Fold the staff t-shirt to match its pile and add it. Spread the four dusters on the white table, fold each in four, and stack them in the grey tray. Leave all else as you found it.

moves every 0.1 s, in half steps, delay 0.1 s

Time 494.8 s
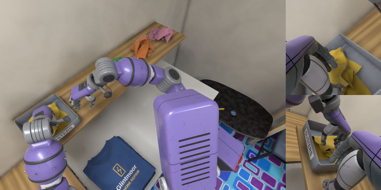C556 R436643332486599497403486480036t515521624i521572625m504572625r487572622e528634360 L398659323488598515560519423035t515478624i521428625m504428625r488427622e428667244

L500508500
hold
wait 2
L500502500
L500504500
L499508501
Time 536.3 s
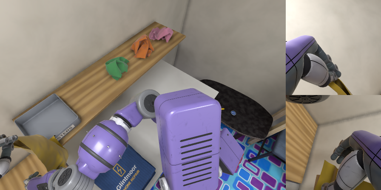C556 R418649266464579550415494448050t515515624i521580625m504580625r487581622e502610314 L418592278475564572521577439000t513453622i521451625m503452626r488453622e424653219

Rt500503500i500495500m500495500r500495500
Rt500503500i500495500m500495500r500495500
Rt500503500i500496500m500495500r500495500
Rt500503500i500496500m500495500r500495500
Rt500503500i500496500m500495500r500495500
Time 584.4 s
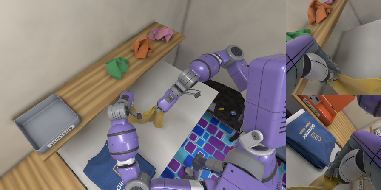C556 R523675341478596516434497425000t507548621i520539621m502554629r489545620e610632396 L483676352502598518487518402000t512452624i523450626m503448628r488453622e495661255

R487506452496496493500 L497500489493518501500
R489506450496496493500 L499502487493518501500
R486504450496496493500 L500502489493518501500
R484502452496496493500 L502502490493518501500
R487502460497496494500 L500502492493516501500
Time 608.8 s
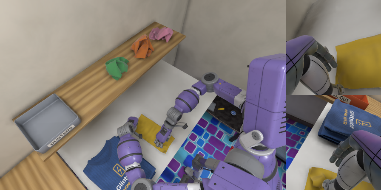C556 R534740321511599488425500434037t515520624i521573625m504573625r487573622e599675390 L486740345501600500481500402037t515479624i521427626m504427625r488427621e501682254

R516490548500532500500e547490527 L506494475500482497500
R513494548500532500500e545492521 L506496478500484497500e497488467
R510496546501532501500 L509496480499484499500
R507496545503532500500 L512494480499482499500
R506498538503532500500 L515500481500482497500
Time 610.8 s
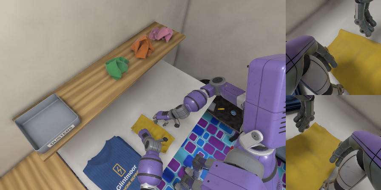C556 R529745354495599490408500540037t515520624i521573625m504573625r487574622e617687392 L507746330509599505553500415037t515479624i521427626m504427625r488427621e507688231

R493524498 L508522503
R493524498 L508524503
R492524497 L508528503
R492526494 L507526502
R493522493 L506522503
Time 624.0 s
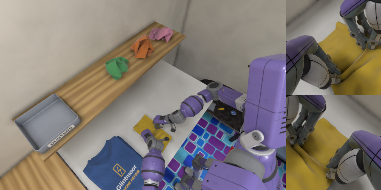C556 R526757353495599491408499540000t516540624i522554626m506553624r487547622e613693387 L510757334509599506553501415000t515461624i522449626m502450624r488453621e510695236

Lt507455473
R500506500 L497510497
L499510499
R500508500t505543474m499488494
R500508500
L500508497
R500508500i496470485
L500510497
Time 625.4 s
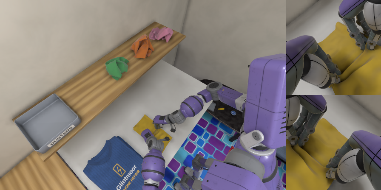C556 R525757352495599491408499540000t516540625i522553627m506553625r487547622e613693387 L510757334508599506553501415000t515459624i522449626m502450624r488453621e510695236

Rt505544473
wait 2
R500504500 L499504499
R500498500 L499500499
R500488500 L499490499499500499500
R500476500 L499478501
R500464500 L497468503
R500460500501500501500 L497462500501500501500
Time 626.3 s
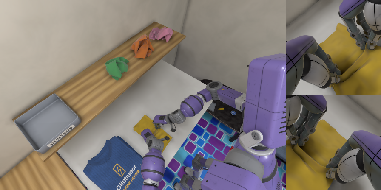C556 R525755352496599491408500540000t516540625i522553627m506553625r487547622e613692388 L510755334509599505553500415000t515459624i522448626m502450624r488453621e510695236

R497454500503500503500 L496454498504500504500
R496450498504500504500 L496450498504500504500
R493444498504500504500e491476511 L494444500504500504500
R493440498504500504500e490472512 L493440498504500504500
R493438498504500504500e488472511 L493438498504500507500
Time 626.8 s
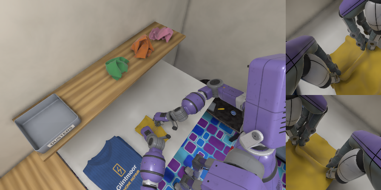C556 R525742352492599493409496540000t516540625i522553627m506553625r487547622e612688390 L509743334506599508553504416000t515459624i522448626m502450624r488453621e508691234

R493436498506500506500e488474508 L493436498504500507500
R492436497506500506500 L492436497506500506500
R490434496507500507500 L490436496507500507500
R487434495508500509500 L487434495507500507500
R487432495508500509500 L487432495507500507500
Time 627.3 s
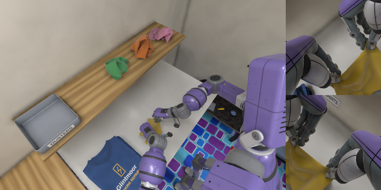C556 R522726352487599498409489540000t516540625i522553627m506553625r487547622e609682392 L507726334500599513553511416000t515459624i522448626m502450624r488453621e505684232

R485428495508500509500e477468505 L485430495507500510500e488466490
R485430493507500507500e476464504 L485430495507500510500
R483430494507500507500e476466501 L483428494508500509500
R482428492508500509500e475468499 L483428494508500509500
R480428491508500509500e473468498 L480428494508500509500
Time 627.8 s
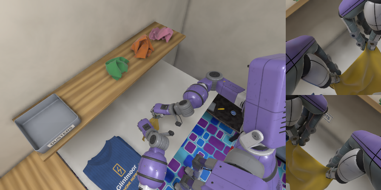C556 R518707351479598505410479539000t516540625i522554627m506553625r487547622e604674393 L502708333492598520552521417000t515459624i522448626m502450624r488453621e502676229

R479426492507500510500e472466496 L479426492508500509500
R476422492508498512500e470462492 L475424491507500510500
R475426491510500510500e469462491 L473426489507500510500
R473422489510500510500e466458488 L472422491510500510500
R473424489510500510500e468458486 L473422489510500510500
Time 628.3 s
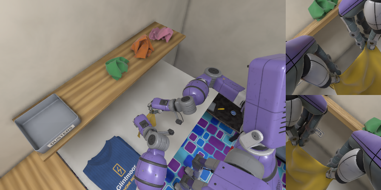C556 R512688349471595512413468537000t516540625i522554627m506553625r487547622e596665391 L496688331484595527550531419000t515458624i522448626m502450624r488453621e501668226

R475422488510500510500 L476424489510500510500
R478424488508500512500 L478424488508500512500
R479426487507500510500 L479426487508500509500
R482428487508500509500 L482428487508500509500
R483428485508500509500i496469484e479454484 L485430487508500509500
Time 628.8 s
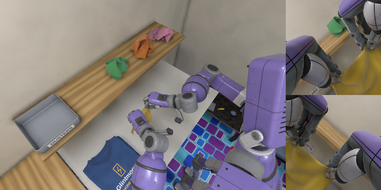C556 R506668346462591519416458534000t516540625i522554627m506553625r487547622e588655388 L490668328476591534546542422000t515458624i522448626m502450624r488453621e501662223

R486430486508500509500e483454485 L485430487507500510500m503512494
R488430487507500510500e485458484 L485430487505500509500
R488432487505500509500e486464486 L486432488507500507500
R486432488505500509500e486462483 L488432487507500507500m499513493
R488432487507500507500e486460480 L488432487508500509500
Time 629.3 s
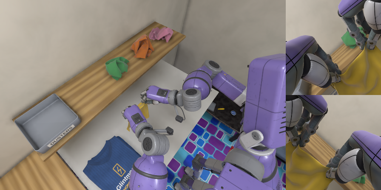C556 R502650343456586525419449531000t516540624i522554627m506553625r487547622e584644383 L486650325469586540543550425000t517458624i523448626m507450625r488453621e501656222

R489432486508500509500e488458478 L489432488508500509500
R489436486508500509500 L489436488507500507500
R490448490507500507500 L492448491506500506500
R494462494503500506500 L493462493504500504500
R497480497 L496480496
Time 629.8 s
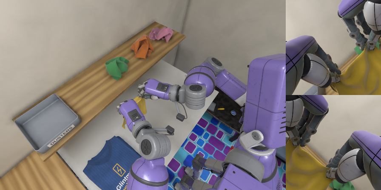C556 R498633340450581530423443527000t516540624i522554627m506553625r487547622e581634378 L483633322463582545539557428000t516458624i522448626m502452624r488453621e500652222

L499492499501500501500
hold
hold
hold
hold
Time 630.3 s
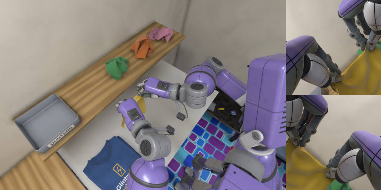C556 R498630339449581531424441527000t516540624i522554627m506553625r487547622e580633377 L482631322462581546538558428000t516458624i522448626m502452624r488453621e500651223

hold
R499502501
hold
hold
hold
hold
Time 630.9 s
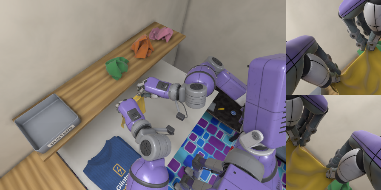C556 R498631339449581531424441527000t516540624i522554627m506553625r487547622e580633378 L482631322462581546538558428000t516458624i522448626m502452624r488453621e500651223

hold
hold
B500501500
B502504500
B504508500
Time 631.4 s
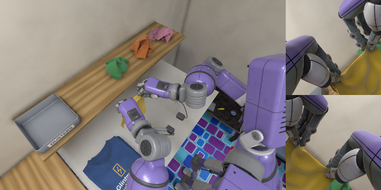C556 R498631339449581531424441528000t516540624i522554627m506553625r487547622e580633377 L482631322462581546538558428000t516458624i522448626m502452624r488453621e500651223

B506513500
B508518500
B510522500
R499500499 B512526499
B513530499
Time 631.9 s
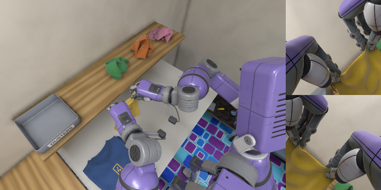C556 R489631336449580531424441527000t516540624i522554627m506553625r487547622e573633374 L474630318462581546538558428000t516458624i522448626m502452624r488453621e493651219

B515532499
B516534500
B517537500
B517539500
B518539499
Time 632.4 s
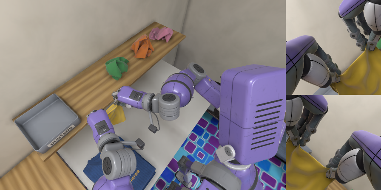C556 R472631328449581531424441528000t516540624i522554627m506553625r487547622e556633366 L456630310462581546538558428000t516458624i522448626m502452624r488453621e476651212

B518539499
B518539499
B518540500
B517538500
B516536499
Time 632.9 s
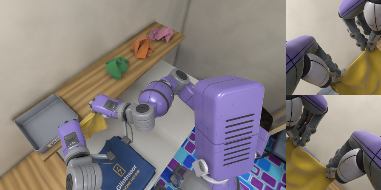C556 R451631318449581531424441528000t516540624i522554627m506553625r487547622e536633357 L436631301463581546538558428000t516458624i522448626m502452624r488453621e455651203

B515534499
B514531499
B513528500
B511525500
B509521500
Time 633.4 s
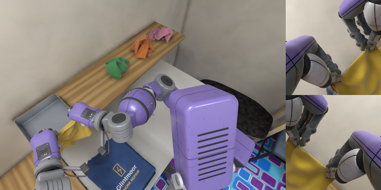C556 R435631311449581531424442528000t516540624i522554627m506553625r487547622e520633349 L420631293463581546538558428000t516458624i522448626m502452624r488453621e438651195

B507516500
B506512500
B504507500
hold
hold
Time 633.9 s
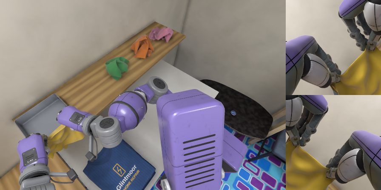C556 R428631308450581531424442528000t516540624i522554627m506553625r487547622e512633346 L413631290463581546538558428000t516458624i522448626m502452624r488453621e431651191

hold
hold
hold
hold
hold
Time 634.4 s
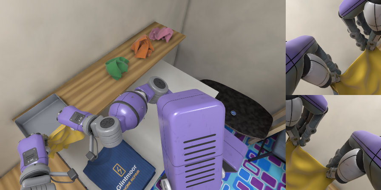C556 R429631308449581531424441528000t516540624i522554627m506553625r487547622e512633346 L413631290463581546538558428000t516458624i522448626m502452624r488453621e431651191

hold
hold
hold
hold
hold
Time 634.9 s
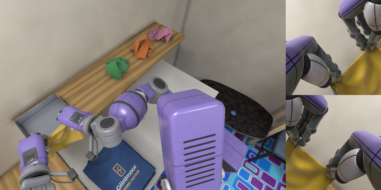C556 R429631308449581531424441528000t516540624i522554627m506553625r487547622e512633346 L413631290463581546538558428000t516458624i522448626m502452624r488453621e431651191

hold
hold
hold
hold
hold
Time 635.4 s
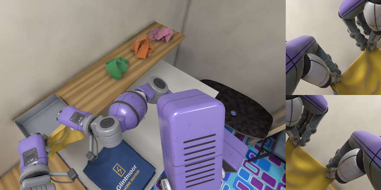C556 R429631308449581531424441528000t516540624i522554627m506553625r487547622e512633346 L413631290463581546538558428000t516458624i522448626m502452624r488453621e431651191

hold
hold
hold
hold
R493502501 L493502501
R484506504499500499500 L484506504499500499500
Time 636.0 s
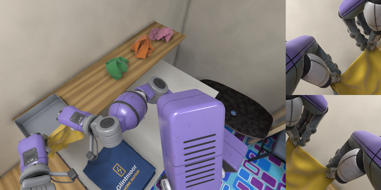C556 R429631308449581531424441528000t516540624i522554627m506553625r487547622e512633346 L413631290463581546538558428000t516458624i522448626m502452624r488453621e431651191

R474510508497498497500 L477510508497500497500
R469512511497498497500 L473514512497498497500
R467512518497498497500 L470514518497498497500
R470512520496500496500 L470514520496500496500
R471512525496500496500 L471512522496500496500
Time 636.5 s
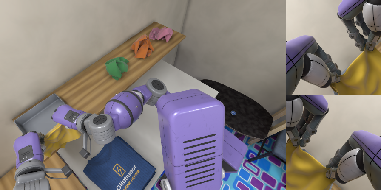C556 R423633310451582529422444528000t516540624i522554627m506553625r487547622e510635345 L407633293464582544540556427000t516458624i522448626m502452624r488453621e430653194

R473512523496500496500 L473512523496500496500
R473512523496500496500 L473512523496500496500
R473512523496500496500 L472512526496500496500
R473514523497500497500 L471512525497500497500
R473514523497500497500e497502497 L473514523497500497500
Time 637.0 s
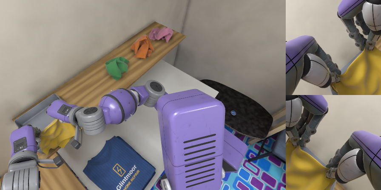C556 R416636317455585526420449531000t516540624i522554627m506553625r487547622e509637344 L400636299468586541542551425000t516458624i522448626m502452624r488453621e427653201

R473516523497500497500 L474516522499500496500
R474516522497500497500 L474518522499500496500
R474520522497500497500 L474520522497500497500
R474518522497500497500 L474520522497500497500
R474520522497500497500 L475520523497498497500
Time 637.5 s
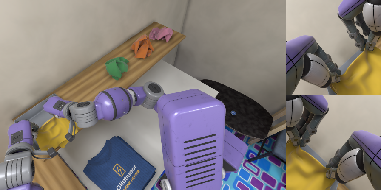C556 R409641322458587524418452532000t516540624i522554627m506553625r487547622e508639343 L393641305471588539543548424000t516458624i522448626m502452624r488453621e426655207

R475520521497500497500 L475520521497498497500
R480516516497500497500 L480516516497500497500
R487512512 L484512512
R494506506 L493506507
hold
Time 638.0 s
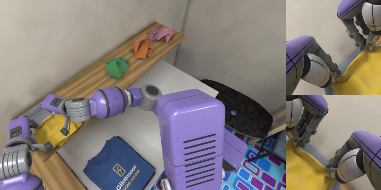C556 R403645327460589521417455533000t516540625i522554627m506553625r487547622e506641341 L388645309473589536545545423000t516458624i522448626m502452624r488453621e426655213

hold
hold
R499500501
hold
R497502503 L497502503e496508510
R493506507499500499500 L493506507499500499500
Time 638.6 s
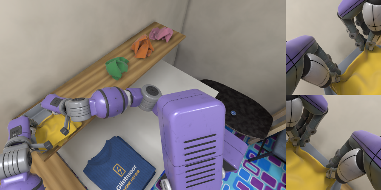C556 R403646327460589522417455533000t516540625i522554627m506553625r487547622e506641341 L388646310473589537545545423000t516458624i522448626m502452624r488453621e426656213

R484514512497500497500 L486514514
R477512516 L478510518499500499500
R475524521497498497500 L475524521497500497500
R474526522 L475524521497500497500
R475524521497500497500 L475526521497500497500
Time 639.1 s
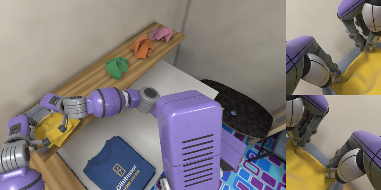C556 R399649331462590520416457533000t516540624i522554627m506553625r487547622e504644339 L384649313475590535546543422000t516458624i522448626m502452624r488453621e425657218

R477524519497500497500 L477524519
R478522518496500498500e495492491 L478522518499498499500
R478524518e496484493 L478522518497498497500
R480522516499500499500e495484489 L480524519
R480524516e492490486 L481524518499500499500
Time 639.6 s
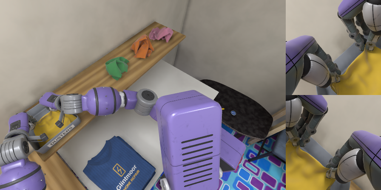C556 R393656336464592517415460534000t516540625i522554627m506553625r487547622e502643336 L378655318477592533547540421000t516458624i522448626m502452624r488453621e425658224

R480524516499500499500e490492484 L480526516499500499500
R483524517497500497500e489492483 L481524515499500499500
R486524514e490494484 L483524514499500499500
R487520512499500499500e495498486 L487522512499500499500
R490518510 L488520508499500499500
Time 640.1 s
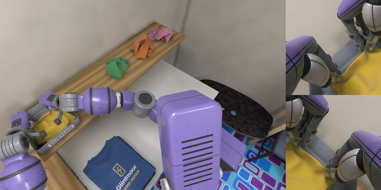C556 R388662340466593516414463535000t516540625i522554627m506553625r487547622e499641332 L373662322479593532548538421000t516458624i522448626m502452624r488453621e426659229

R490520507499500499500 L491520508499500499500
R493516507 L493514507
R493514504499500499500 L494516506499500499500
R496514504 L494514503
R497510503 L497510503
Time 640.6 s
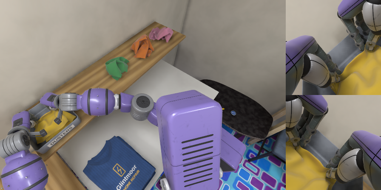C556 R386666342467593515414464535000t516540625i522554627m506553625r487547622e497642329 L371666324480593530548536420000t516458624i522448626m502452624r488453621e426660231

R497508503 L499508501
R499504501
hold
hold
hold
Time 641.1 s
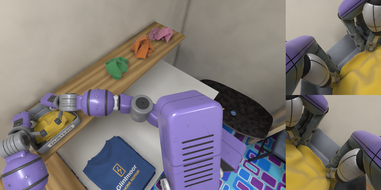C556 R386668342467593515414464535000t516540624i522554627m506553625r487547622e497643328 L370667324480593530548536420000t516458624i522448626m502452624r488453621e426661232

hold
R499496501t504539477i496473486m499489494r500502500 L500500500t505462478i496527486m503508495r500498501
R499492501t501520490i498488494m499499497r500508500 L499494501t502482491i498511495m502498499r499491501
R500490500t499495499i499508500m499510500r500517500 L499492501t499507499i499491500m500487500r499481502
R500490500t499486500i499514499m500514500r500518500 L501490501t498516500i499487499m499483500r500486500
R500490500t499483501i500515499m500514501 L501490501t498519501i499483499m500483501r501492499
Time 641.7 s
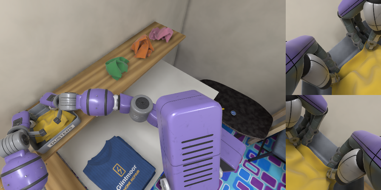C556 R385666342467593514414464535003t516540623i521557626m504559625r487558622e497642328 L370666324480593530548536420000t516459623i521444626m504444624r487440623e426660232

R499492499i500509499m500507500r500506500 L500490500t499514501i500490499m500490501r501495499
R499492499t500496500i500502499m500501500 L500490500t500504501i500497500m500498501
R500490500i500499500 L500490500i500502500m500501500
R500488500t500501500 L500488500
R500488500 L500488500
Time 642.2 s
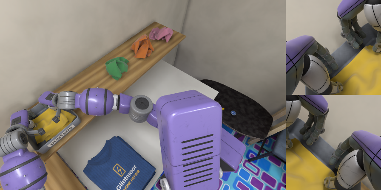C556 R385664342467593514414464535027t515526624i521568625m504567625r487567622e496641327 L370664324480593530548536420027t515474625i521432625m504432625r488433622e426659233

R500486500i500499500 L500486500
R501482501 L500482500
R500478500 L500478500
R500476500 L500474500
R499474499 L500476500
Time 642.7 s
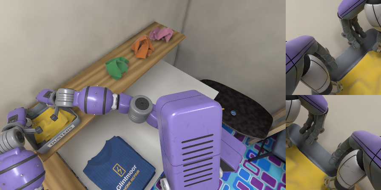C556 R385659342467593514414464535026t515526624i521567625m504567625r487567622e496639325 L370659324480593530548536420026t515474625i521433625m504432625r488433622e426656234

R500476500 L500478500
R500486500 L500486500
hold
hold
hold
R510490496499500499500 L504492493499498499500
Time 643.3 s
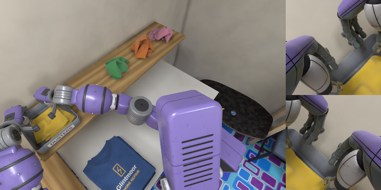C556 R385655342467593514414464535026t515526624i521567625m504567625r487567622e495637322 L370655324480593530548536420026t515474625i521433625m504432625r488433622e426654235

R523480495499498499500e523482542 L510484485496496496500
R540470493499496499500e537472562 L519472476493494496500
R551468490497494497500e542472565 L526468472492492494500
R555464489496494496500e544472558 L528466468492490494500
R557474490496494493500 L526480467490490493500
